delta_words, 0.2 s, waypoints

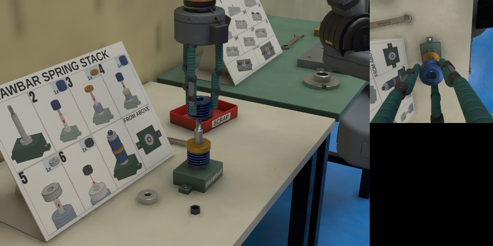R 28 443 1080, 0 100 -1, 99 0 12, 49. Camera 631, 0 41 91, 100 0 0

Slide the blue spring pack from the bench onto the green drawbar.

R right 1 down 9 tipaway 0 close 9
